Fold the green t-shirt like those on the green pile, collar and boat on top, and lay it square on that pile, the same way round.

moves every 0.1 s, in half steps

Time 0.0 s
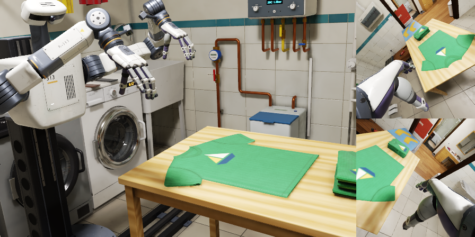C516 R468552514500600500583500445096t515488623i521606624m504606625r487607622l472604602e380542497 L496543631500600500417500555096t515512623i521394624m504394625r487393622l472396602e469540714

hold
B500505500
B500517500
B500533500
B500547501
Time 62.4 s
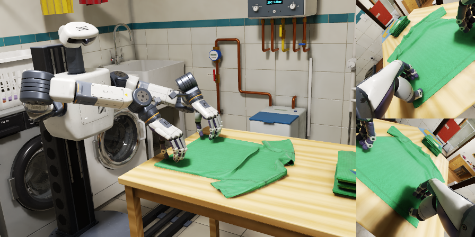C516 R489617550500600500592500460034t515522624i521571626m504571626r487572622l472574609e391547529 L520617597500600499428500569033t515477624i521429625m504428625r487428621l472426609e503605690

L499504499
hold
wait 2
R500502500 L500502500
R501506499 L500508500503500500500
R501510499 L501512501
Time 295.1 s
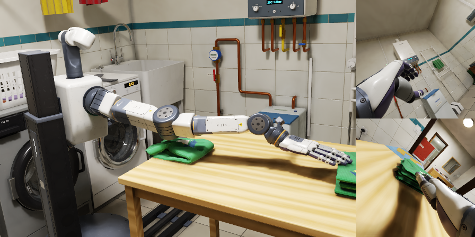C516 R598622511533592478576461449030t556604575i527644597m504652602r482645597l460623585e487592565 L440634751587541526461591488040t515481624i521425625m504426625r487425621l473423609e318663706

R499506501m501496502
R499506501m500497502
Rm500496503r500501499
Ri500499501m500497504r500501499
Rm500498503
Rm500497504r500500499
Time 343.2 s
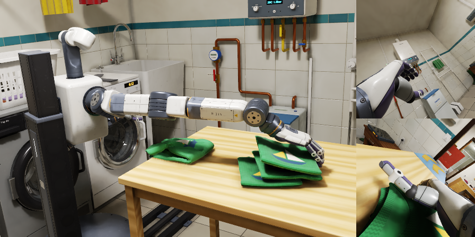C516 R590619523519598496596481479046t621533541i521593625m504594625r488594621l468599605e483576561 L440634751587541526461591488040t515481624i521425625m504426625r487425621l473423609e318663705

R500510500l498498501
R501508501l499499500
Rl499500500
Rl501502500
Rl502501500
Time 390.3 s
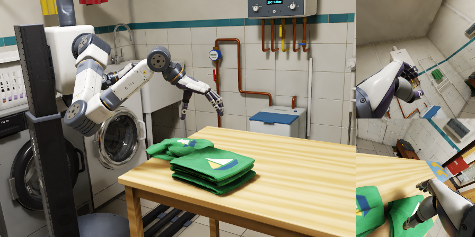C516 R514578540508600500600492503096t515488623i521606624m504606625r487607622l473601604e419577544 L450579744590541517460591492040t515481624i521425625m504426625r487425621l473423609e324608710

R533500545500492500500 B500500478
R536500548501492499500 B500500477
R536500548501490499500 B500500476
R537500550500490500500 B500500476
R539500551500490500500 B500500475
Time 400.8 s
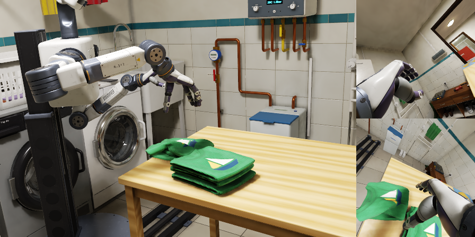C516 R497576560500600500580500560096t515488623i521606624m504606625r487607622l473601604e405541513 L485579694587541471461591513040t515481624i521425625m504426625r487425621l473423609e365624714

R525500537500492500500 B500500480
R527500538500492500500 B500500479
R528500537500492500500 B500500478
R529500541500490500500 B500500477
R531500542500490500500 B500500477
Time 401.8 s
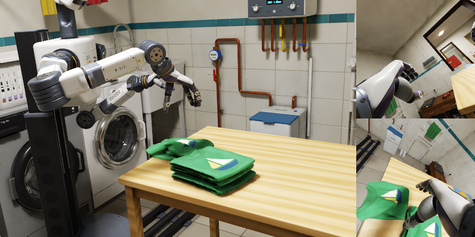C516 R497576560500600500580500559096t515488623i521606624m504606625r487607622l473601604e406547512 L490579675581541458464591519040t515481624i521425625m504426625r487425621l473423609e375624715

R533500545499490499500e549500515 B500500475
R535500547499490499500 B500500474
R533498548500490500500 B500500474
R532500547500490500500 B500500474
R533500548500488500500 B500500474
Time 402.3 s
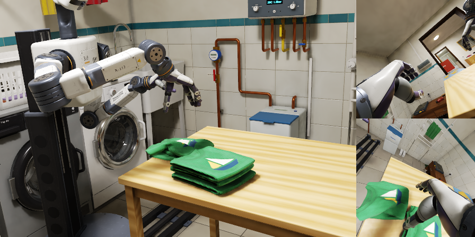C516 R497576560500600500581500559096t515488623i521606624m504606625r487607622l473601604e406548513 L492579664576541450466591523040t515481624i521425625m504426625r487425621l473423609e381624714

R533500548500488500500 B500500473
R533500548501490499500 B500500473
R532500547501490499500 B500500474
R532500547500490500500 B500500474
R533500545500490500500 B500500474
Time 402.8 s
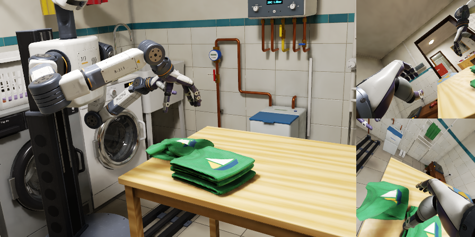C516 R497576560500600500581500559096t515488623i521606624m504606625r487607622l473601604e406549515 L492579653571541443468591526040t515481624i521425625m504426625r487425621l473423609e387624713

R535500547500490500500 B500500474
R533500548500488500500 B500500474
R532500547500488500500 B500500474
R532500544500490500500e544494522 B500500475
R532500544500490500500 B500500475
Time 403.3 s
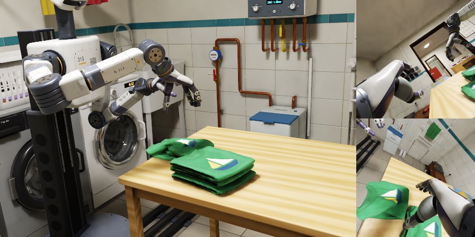C516 R497576559500600500581500559096t515488623i521606624m504606625r487607622l473601604e405549517 L492579642566541437471591529040t515481624i521425625m504426625r487425621l473423609e393624711

R532500544500490500500 B500500476
R529502544500490500500 B500500476
R529500541499492499500 B500500477
R528500539499492499500 B500500477
R528500539500492500500 B500500478
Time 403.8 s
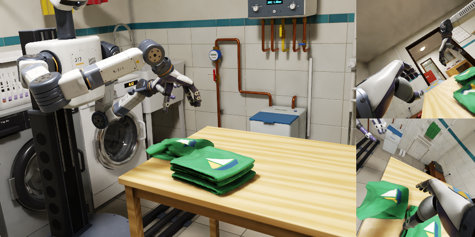C516 R497576559500600500581500559096t515488623i521606624m504606625r487607622l473601604e404549520 L491579632560541431473591531040t515481624i521425625m504426625r487425621l473423609e398624709

R527500538500490500500 B500500479
R527500538500492500500 B500500480
R525500537500492500500 B500500480
R524500535500492500500 B500500481
R523500531501492499500e529492517 B500500482
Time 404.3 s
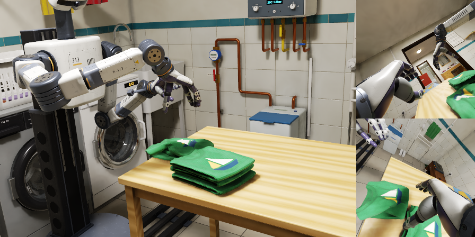C516 R497576559500600500581500559096t515488623i521606624m504606625r487607622l473601604e403549523 L489579623555541427475591533040t515481624i521425625m504426625r487425621l473423609e402624707

R521500529501494499500 B500500483
R520500528500494500500 B500500483
R520500528500494500500 B500500484
R520500525500494500500 B500500486
R519500523500494500500 B500500487
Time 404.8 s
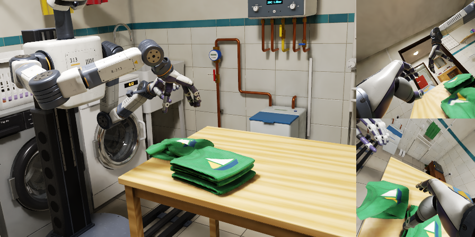C516 R497576559500600500581500559096t515488623i521606624m504606625r487607622l473601604e402548525 L487579616551541424477591534040t515481624i521425625m504426625r487425621l473423609e405624706

R516500523500494500500 B500500488
R513500520500496500500 B500500489
R512500519500496500500 B500500490
R512500516 B500500491
R512500513500498500500 B500500492
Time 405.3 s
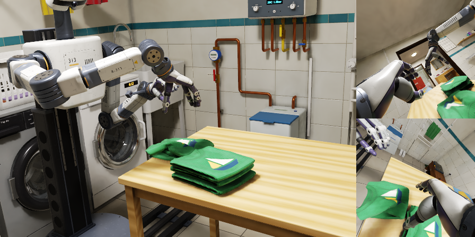C516 R497576559500600500581500559096t515488623i521606624m504606625r487607622l473601604e402548527 L485579612548541422479591535040t515481624i521425625m504426625r487425621l473423609e407624704

R509500510500498500500 B500500493
R507500510500496500500 B500500494
R505500509 B500500495
B500500496
R503500503
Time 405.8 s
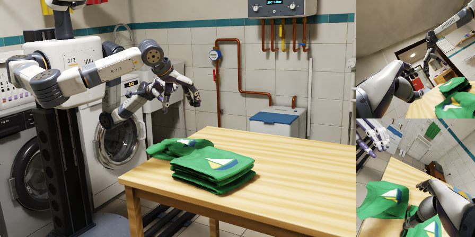C516 R497576559500600500581500559096t515488623i521606624m504606625r487607622l473601604e401548528 L485579610546541421479591536040t515481624i521425625m504426625r487425621l473423609e408624704

R501500501
hold
hold
hold
R498506504500498500500t500506501i500499500m500499500r500495500l499500500 L506504503t500509500i500491500m500490500r500491500l500490500
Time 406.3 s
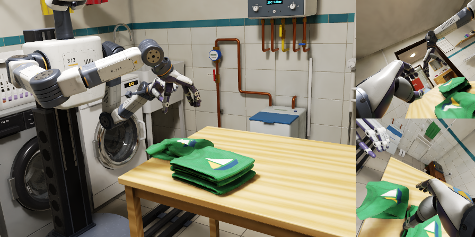C516 R497576559500600500581500559096t515488623i521606624m504606625r487607622l473601604e401548528 L485579610546541421479591536041t515481624i521425625m504425625r487425621l473423610e408624704

R497512511500496500500t500512503i500496501m500497500 L510508508t500521500i500479500m500481501r501483501l500483498e519496526
R495520521500492500500t500503501m500495500 L518514514t500523500i500481500m500479500r501483500l500482496e529492547
R493526528500490500500 L522518518500498500500i500486500m500485500r500485500e538486560
R491534532500486500500m500498500 L527524521r500490499l500494497e544482568
R491540535500484500500 L529530523501498501500i500497500e541478568
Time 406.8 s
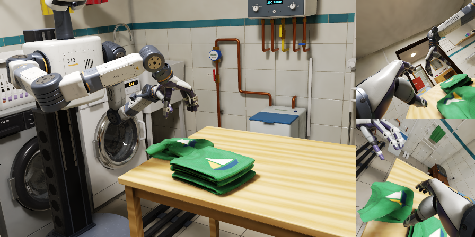C516 R495582565500600500576500565094t515492624i521602625m504601625r487602622l473599605e401551528 L490583614546541422479591535089t515505624i521401626m504401626r488401622l473402605e416622715

R491542535500482500500 L530536524501498501500r500498500e535474565
R490542534500482500500 L529540525l500500501e531470564
R489542529500482500500 L524544524l500501501e532464565
R490540525500484500500 L519548523503498500500l500499500e535460565
R493540522500486500500 L516550521l500499500
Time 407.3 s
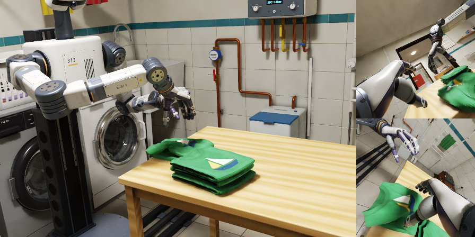C516 R493593573500600500565500576095t515492624i521602625m504601625r487602622l473599605e402557530 L496594620547543423478591536090t515506624i521401626m504401626r488400622l472401605e425613732

R493538520500490500500 L512552519
R494534517500490500500 L512552516
R494532514500490500500 L509554516501500501500
R495530513500492500500 L508554515
R495528510500492500500 L508552512
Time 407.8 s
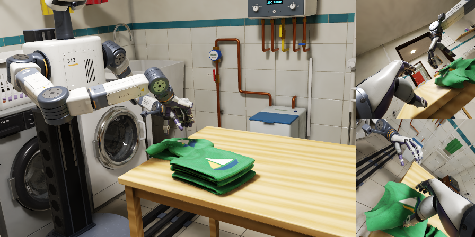C516 R491601576500600500559500581095t515492624i521602625m504601625r487602622l473599605e403562532 L498607624547543423478590537090t515506624i521401626m504401626r488400622l472401605e436603743

R498522507500494500500 L507548507
R498518504500494500500 L504538504
R499512501 L503528503
R497508500 L501518501501500501500
R500502500500498500500 L500510500
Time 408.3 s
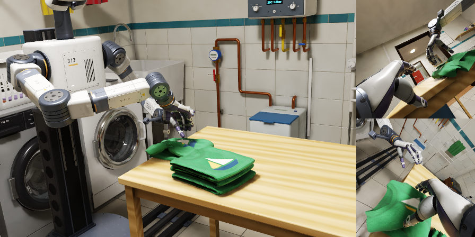C516 R491605577500600500556500583095t515492624i521602625m504601625r487602622l473599605e403564532 L499615625547544423477590537090t515506624i521401626m504401626r488400622l472401605e440601745

hold
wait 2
R500500500
R500506500
R500510500
R500514500
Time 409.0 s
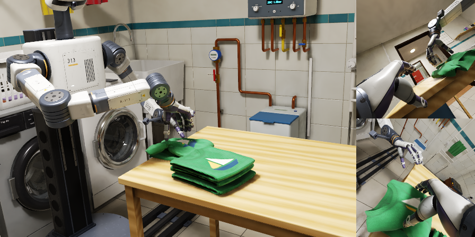C516 R491606577500600500555500584095t515492624i521602625m504601625r487602622l473599605e403565533 L499615625547544423477590537090t515506624i521401626m504401626r488400622l472401605e440601744

R500512500
R500512500
R500512500
R500514500
R500514500
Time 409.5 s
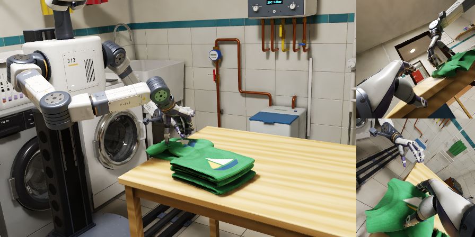C516 R491609577500600500555500584095t515492624i521602625m504601625r487602622l473599605e403567533 L499615625547544423477590537090t515506624i521401626m504401626r488400622l472401605e440601744

R500512500
R500512500501502499500
R500512500
R500512500
R500512500
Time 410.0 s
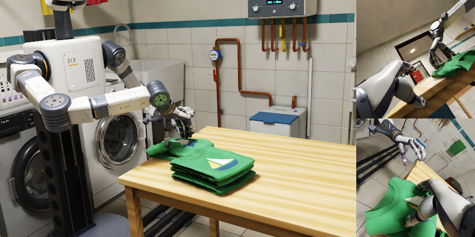C516 R491612577501600500556500583095t515492624i521602625m504601625r487602622l473599605e402568533 L499615625547544423477590537090t515506624i521401626m504401626r488400622l472401605e440601744

R499514501
R500512500
R500512500
R500512500
R500514500e499498499
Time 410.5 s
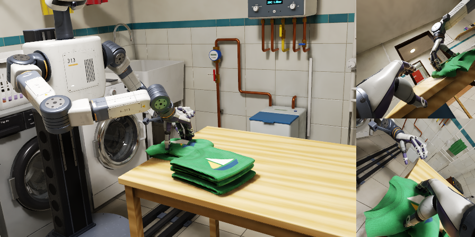C516 R491615577500600500556500583095t515492624i521602625m504601625r487602622l473599605e402570534 L499615625547544423477590537090t515506624i521401626m504401626r488400622l472401605e440601744

R500512500e499498499
R501512499
R500512500
R500514500
R500514500t500501500
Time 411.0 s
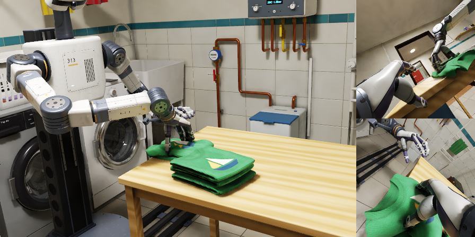C516 R491618577501600500556500583095t515492624i521602625m504601625r487602622l473599605e402570534 L499615625547544423477590537090t515506624i521401626m504401626r488400622l472401605e440601744

R500516500
R500498500
Ri500499500
Rt500503501
hold
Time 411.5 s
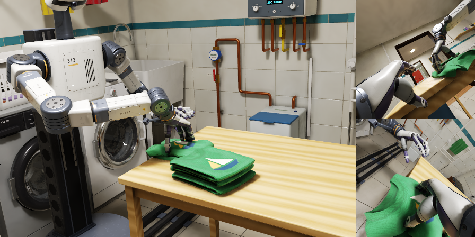C516 R491618577500600500556500583095t515491624i521601625m504601625r487602622l473599605e402570534 L499615625547544423477590537090t515506624i521401626m504401626r488400622l472401605e440601744

hold
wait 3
R497502500
R497504500
R497504503t501502500
R496504504
